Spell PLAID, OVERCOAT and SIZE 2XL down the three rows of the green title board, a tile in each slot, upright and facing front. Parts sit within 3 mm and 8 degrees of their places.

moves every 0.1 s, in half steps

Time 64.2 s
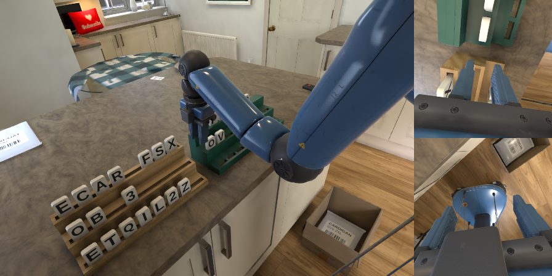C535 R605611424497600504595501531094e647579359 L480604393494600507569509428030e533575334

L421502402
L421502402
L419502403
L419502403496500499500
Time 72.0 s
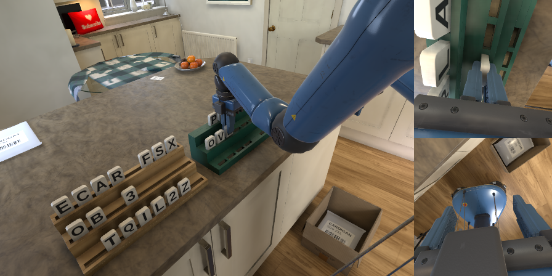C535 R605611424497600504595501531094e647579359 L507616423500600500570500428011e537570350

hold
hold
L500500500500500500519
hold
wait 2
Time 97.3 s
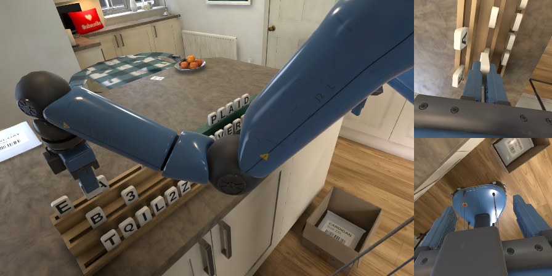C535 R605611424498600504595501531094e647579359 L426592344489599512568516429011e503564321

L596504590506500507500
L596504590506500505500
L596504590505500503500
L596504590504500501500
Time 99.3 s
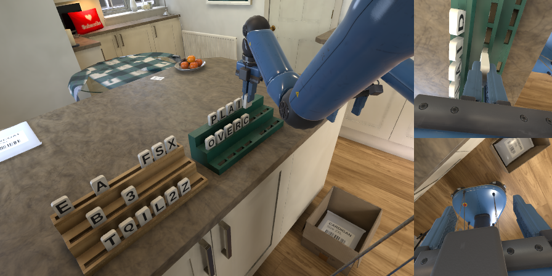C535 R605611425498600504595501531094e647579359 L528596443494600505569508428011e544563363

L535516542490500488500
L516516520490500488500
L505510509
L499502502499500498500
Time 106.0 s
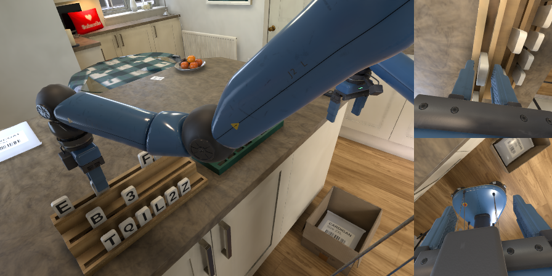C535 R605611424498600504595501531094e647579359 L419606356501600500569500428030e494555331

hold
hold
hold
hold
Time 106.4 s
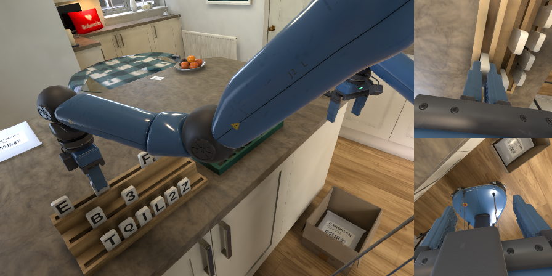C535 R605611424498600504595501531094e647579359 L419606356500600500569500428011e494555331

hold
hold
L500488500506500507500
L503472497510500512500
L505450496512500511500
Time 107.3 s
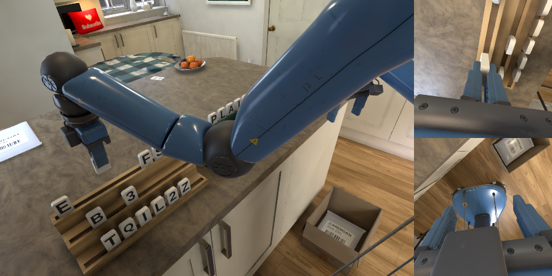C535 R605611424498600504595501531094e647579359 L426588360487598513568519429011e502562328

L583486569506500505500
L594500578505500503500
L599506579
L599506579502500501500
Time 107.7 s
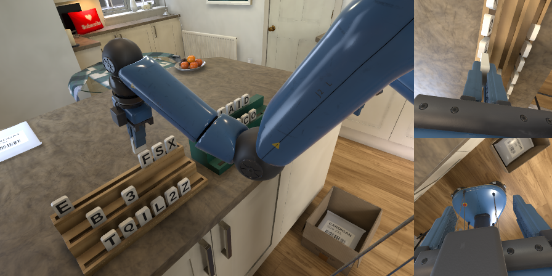C535 R605611425498600504595501531094e647579359 L447588377484598516568522430011e515569332

L599506579502500501500
L599508579
L597506582
L597506582
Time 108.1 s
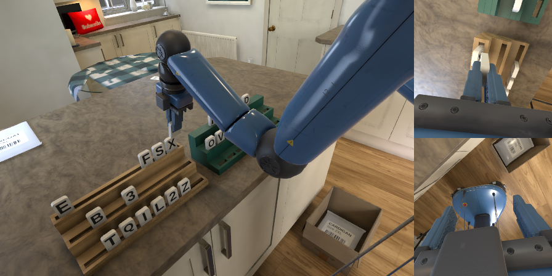C535 R605611424498600504595501531094e647579359 L469589395483597516568523430011e527572336

L597506580
L597506580
L597506580499500498500
L597504580499500496500
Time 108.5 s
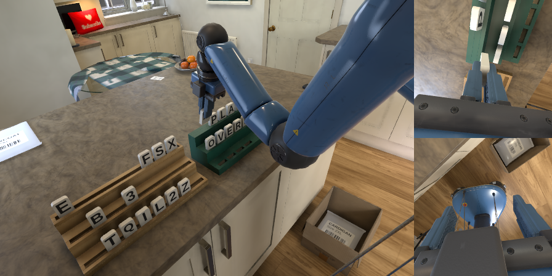C535 R605611424498600504595501531094e647579359 L491591413484597515568522430011e535572342

L595504580499502496500
L595506582497502497500
L595504582497500497500
L597504580496500493500
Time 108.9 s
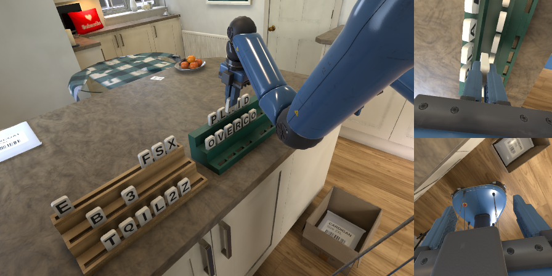C535 R605611424498600504595501531094e647579359 L513592431487598513568518429011e540569353

L595504580493500492500
L593506581493500492500
L590508578493500492500
L576512565493500490500
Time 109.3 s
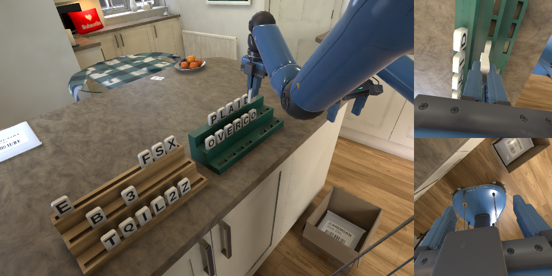C535 R605611424498600504595501531094e647579359 L533594449493600506569510428011e546560367

L557518552493500490500
L533522534493500490500
L513520517493500490500
hold
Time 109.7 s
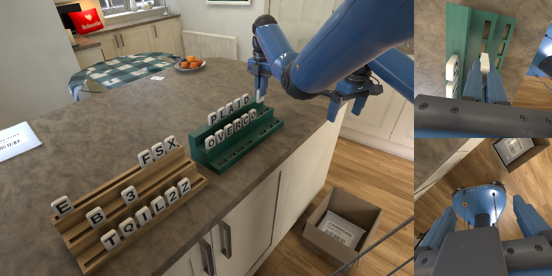C535 R605611425497600504595501531094e647579359 L540599455500600500570500428011e548553376

L498502501499500498500
hold
hold
L500510500
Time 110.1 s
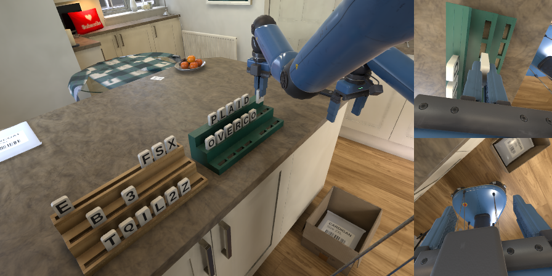C535 R605611424498600504595501531094e647579359 L540599455500600500570500428011e547552376

L500524500
L500542500
L500556500
L500550500
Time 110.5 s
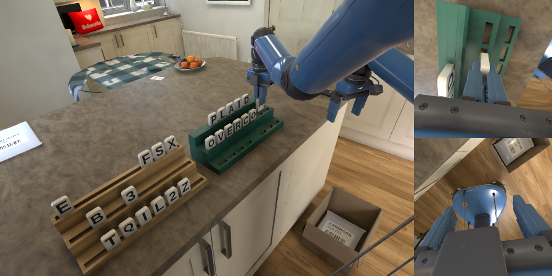C535 R605611424498600504595501531094e647579359 L540609455500600500570500428011e548553376

L500536500
L500526500
L500520500
L500516500
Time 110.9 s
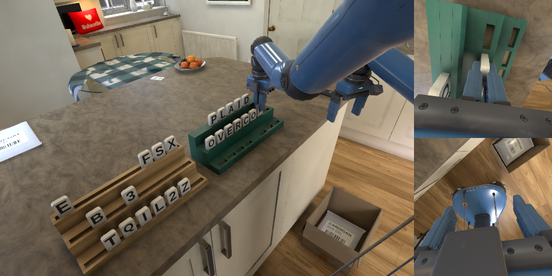C535 R605611424497600504595501531094e647579359 L540615455500600500570500428011e547553376

L499514498
L500508500
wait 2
L502500499500500500519
hold
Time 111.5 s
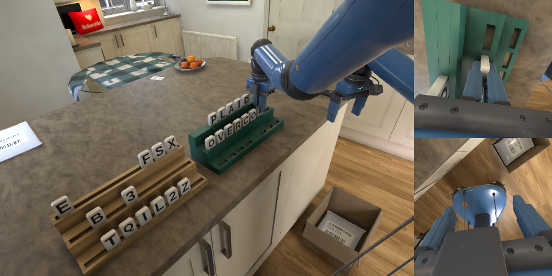C535 R605611424498600504595501531094e647579359 L540617455500600500570500428011e547553376

hold
L499500498
hold
hold
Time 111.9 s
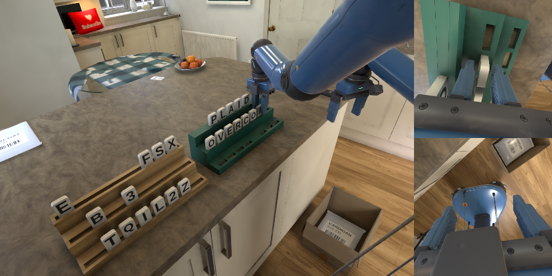C535 R605611424498600504595501531094e647579359 L540617455500600500570500428030e548553376

L500496500
L500488500
L499474498
L494458493
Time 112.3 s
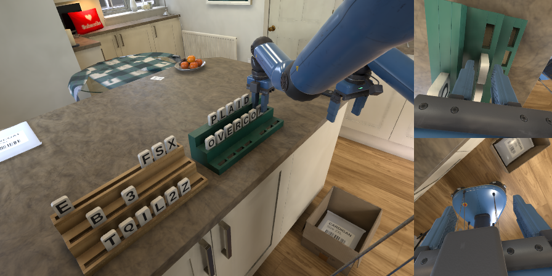C535 R605611424498600504595501531094e647579359 L540614455500600500570500428030e547553375

L484448482
L462456457
L440472432
L425488416
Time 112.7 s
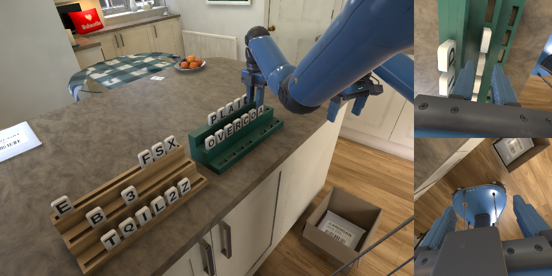C535 R605611425497600504595501531094e647579359 L532604446500600501570500428030e544559368

L418498406
L415502402501500504500
L415502402504500507500
L415502402506500507500
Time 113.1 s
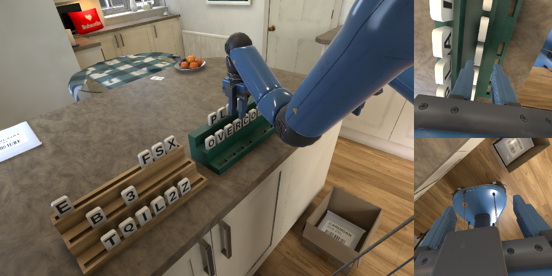C535 R605611424497600504595501531094e647579359 L513604425498600503569504428030e540569352

L415502402506500507500
L414504400504500505500
L414504400501500504500
L415502402
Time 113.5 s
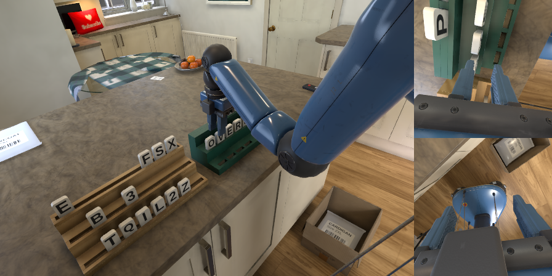C535 R605611424497600504595501531094e647579359 L494604404495600507569509428030e537575337

L415502402
L413502403499500502500
L413502403501500504500
L415502402499500502500
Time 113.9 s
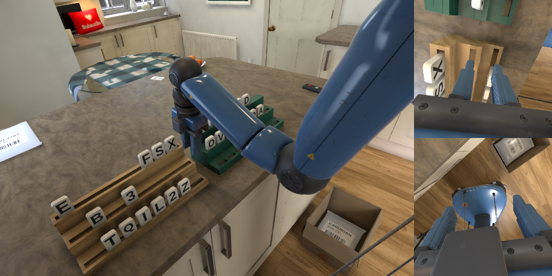C535 R605611424497600504595501531094e647579359 L475605382494599508569510428030e534576328

L415502402496500499500
L412502401
L412502401498500499500
L413502403495500497500
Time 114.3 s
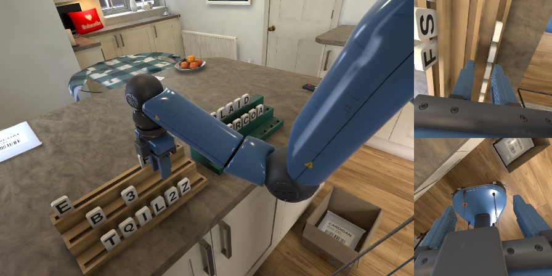C535 R605611424497600504595501531094e647579359 L456605361495600506569508428030e526575324

L415502402
L415502402495498497500
L418502406494498495500
L430506419493500496500
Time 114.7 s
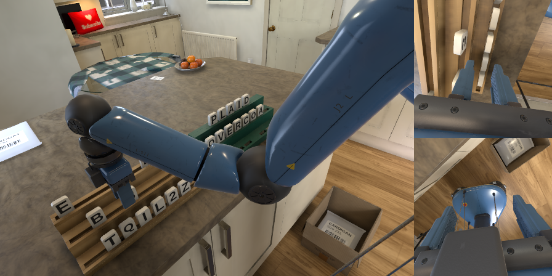C535 R605611424497600504595501531094e647579359 L438606340498600503570504428030e513570321

L443512434493500496500
L462516457
L481518478
hold
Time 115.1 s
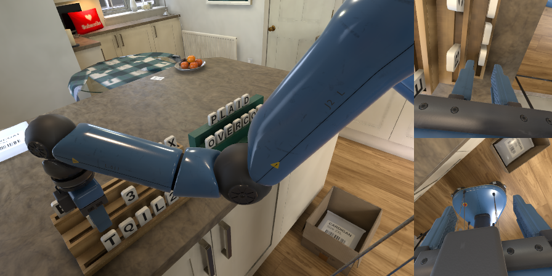C535 R605611424498600504595501531094e647579359 L429609329501600500570500428030e506566318

L499502498
hold
hold
L498514501
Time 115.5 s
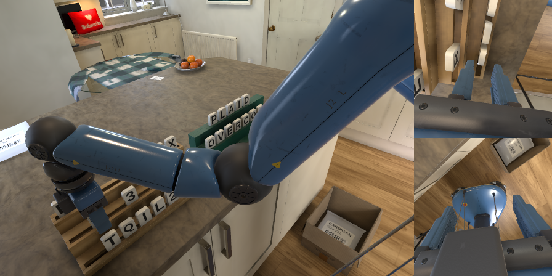C535 R605611424497600504595501531094e647579359 L429610329500600500570500428030e506566318

L498532501
L500554500
L502566499
L502556499
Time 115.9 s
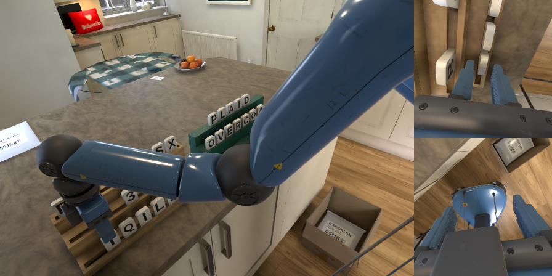C535 R605611424498600504595501531094e647579359 L428621329500600500570500428030e507567318

L500536500500500500470
L500520500
L500508500
hold
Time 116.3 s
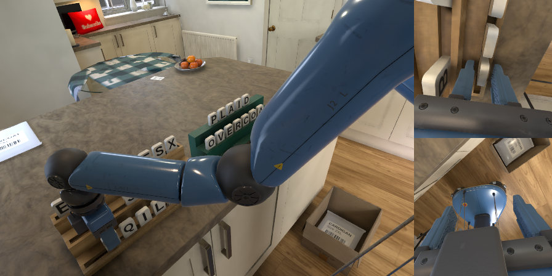C535 R605611424498600504595501531094e647579359 L428626329500600500570500428030e507567318

hold
hold
L500500500
hold
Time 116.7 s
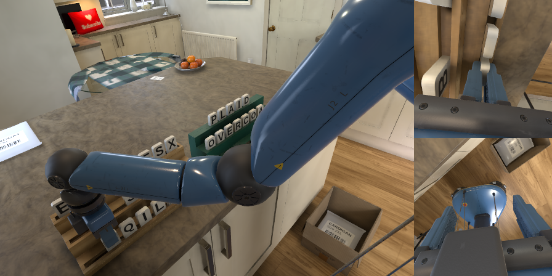C535 R605611424497600504595501531094e647579359 L428626329500600500570500428011e507567318

hold
L500488500
L500472500
L502448499502502501500
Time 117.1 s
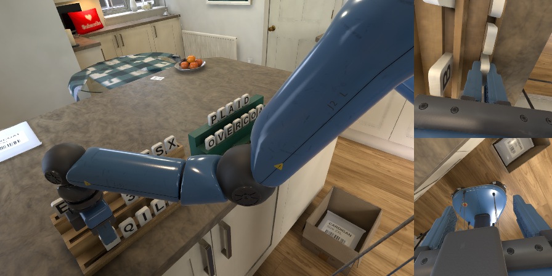C535 R605611424498600504595501531094e647579359 L428622329500600500570500428011e507567318

L502428499503500503500
L507420502506500507500
L514424511509500508500
L534442532509500508500
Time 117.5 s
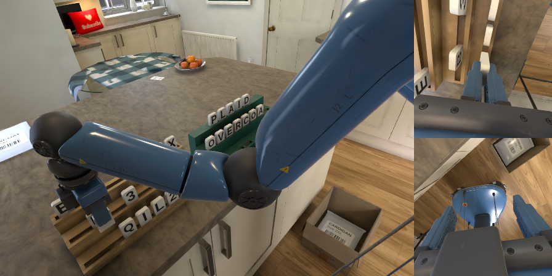C535 R605611424498600504595501531094e647579359 L431605331494600505569508428011e509568317

L554462557509500508500
L571478577508500506500
L583490590507500504500
L587496595505500503500
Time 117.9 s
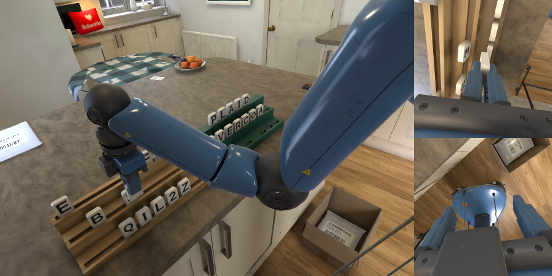C535 R605611424498600504595501531094e647579359 L447601349489599511569515429011e522574320

L587496595503500503500
L585496596
L587496595504500501500
L587496595
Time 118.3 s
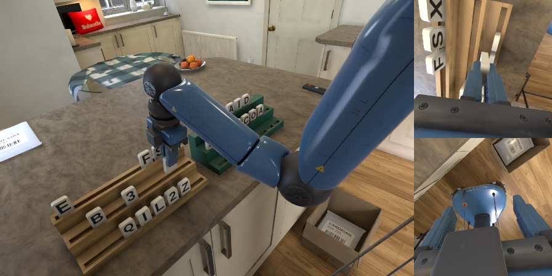C535 R605611424498600504595501531094e647579359 L466600370487598512568518429011e533577323

L585496598
L585496598
L585496598
L585496598
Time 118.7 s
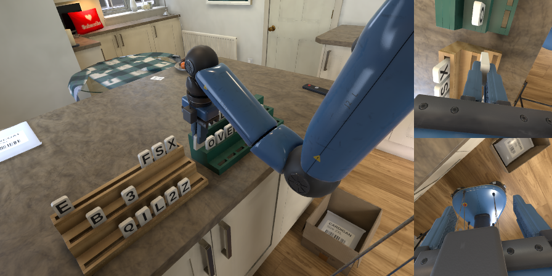C535 R605611424498600504595501531094e647579359 L486598391487598512568518429011e538577328

L585496598
L585496598
L585496598
L585496598499500498500
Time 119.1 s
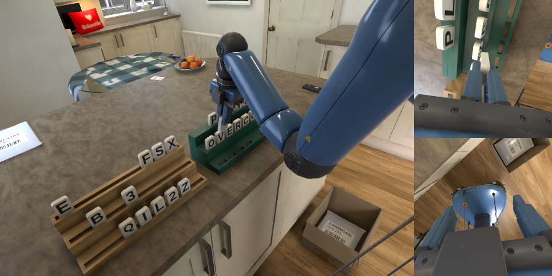C535 R605611424498600504595501531094e647579359 L505598412487598512568518429011e541575338

L585494598499500496500
L583494598496500495500
L584494600496500495500
L584494600496500493500
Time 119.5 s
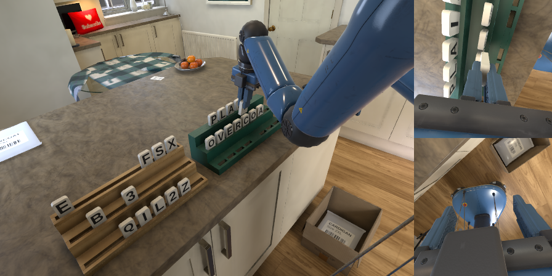C535 R605611424498600504595501531094e647579359 L523596434491599509569513429011e544569354

L583494598493500492500
L583494598493502492500
L581496597493502492500
L571502583493500492500
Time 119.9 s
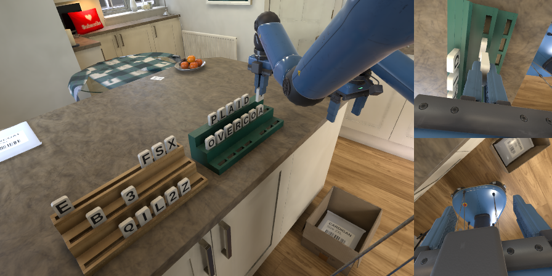C535 R605611424498600504595501531094e647579359 L541596455497600502569504428011e548555373

L555508567493500492500
L535512542
L516514520
L506510507
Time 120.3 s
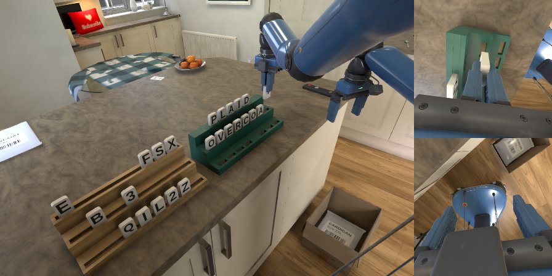C535 R605611425498600504595501531094e647579359 L548599463500600500569500428011e551545383

hold
hold
hold
L500512500
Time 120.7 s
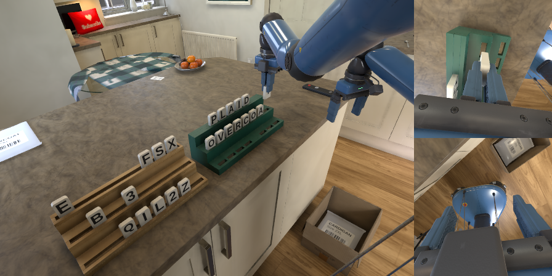C535 R605611424498600504595501531094e647579359 L548599463500600500569500428011e551545383

L500524500
L500542500
L500554500
L500548500
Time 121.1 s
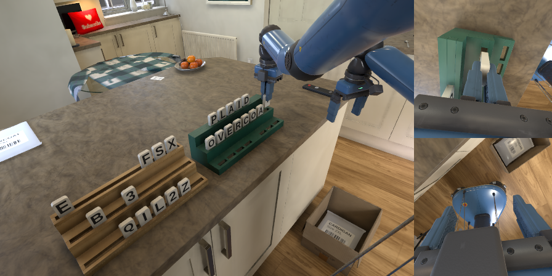C535 R605611424498600504595501531094e647579359 L548609463500600500569500428011e551544383

L500534500
L500526500
L500520500
L500516500
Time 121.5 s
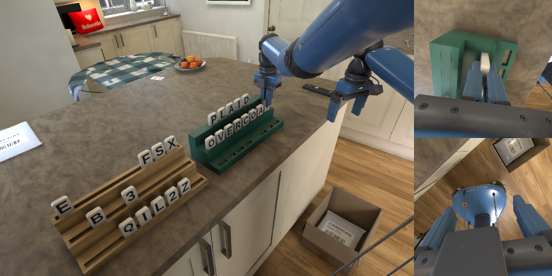C535 R605611424497600504595501531094e647579359 L548615463500600500569500428011e551543384

L500514500
hold
hold
L500500500500500500519
hold
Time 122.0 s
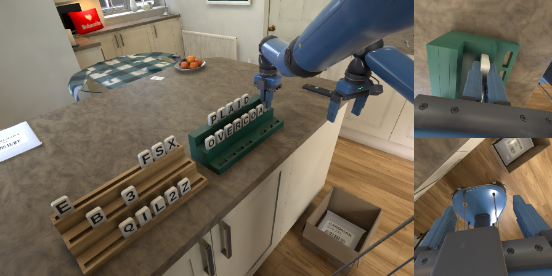C535 R605611424497600504595501531094e647579359 L548616463500600500569500428011e551543385

hold
hold
hold
hold
L501498498
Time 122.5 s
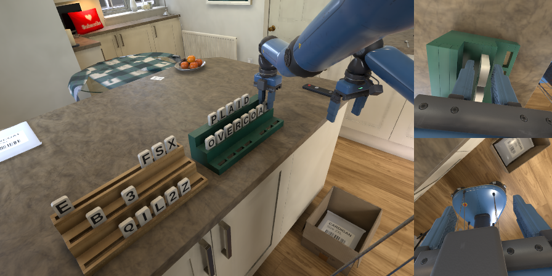C535 R605611424498600504595501531094e647579359 L548616463500600500569500428030e551543385

L501488498
L499474498
L491456492
L478442483
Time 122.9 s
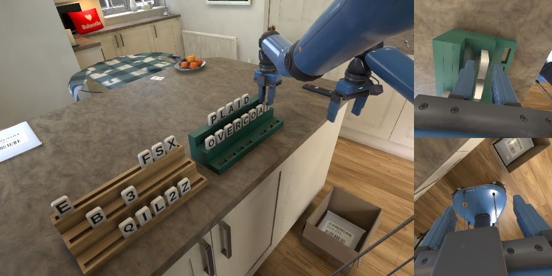C535 R605611425497600504595501531094e647579359 L547611463500600500569500428030e551545383

L454444466
L432456445
L412472430
L402484423501500502500
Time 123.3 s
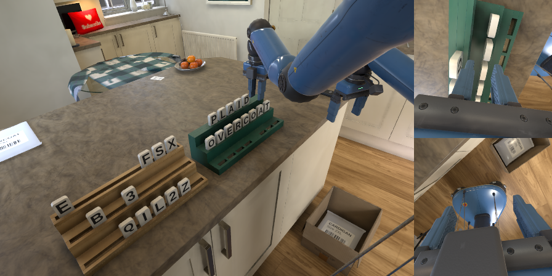C535 R605611424497600504595501531094e647579359 L533600452500600501569501428030e545555373

L401490421504500505500
L401490421506500507500
L399490421507498508500
L399490421507498508500
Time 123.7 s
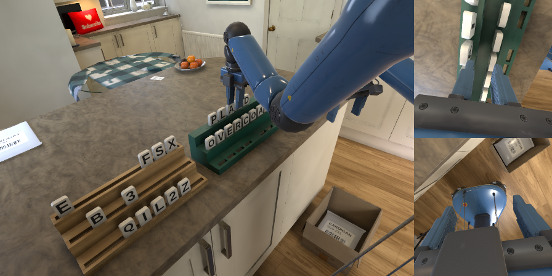C535 R605611424497600504595501531094e647579359 L511598435495600506569508428030e538565359

L401490421507500508500
L401490421504500507500
L399490421502500506500
L399490421501500504500
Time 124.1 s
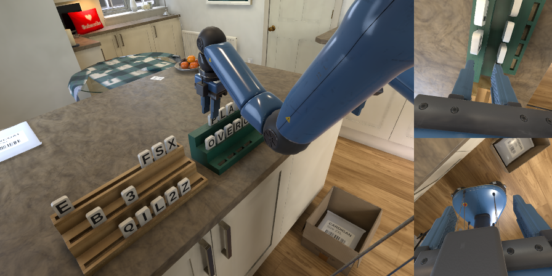C535 R605611424497600504595501531094e647579359 L489596417491599510569514429030e532569348

L402488423503500503500
L402488423
L404490422
L407492425
